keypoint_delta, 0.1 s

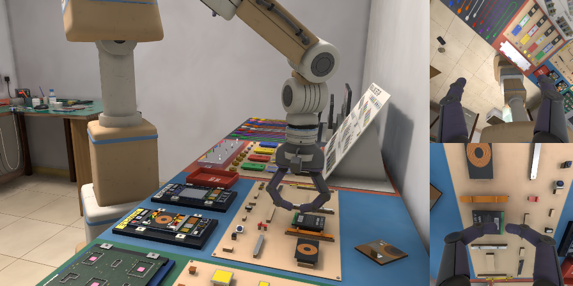R 164 312 633, -1 100 0, -93 0 36, 12, tips 0 -15 130, 0 14 130. L 29 -142 1275, 0 100 0, 42 0 -91, 126, tips 0 75 146, 0 -74 147. Base. Camera 1145, 0 26 97, 100 0 0

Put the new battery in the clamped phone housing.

R500515501505500497496501500t500500500i500500500 L500500500500500500500500500 B500500500
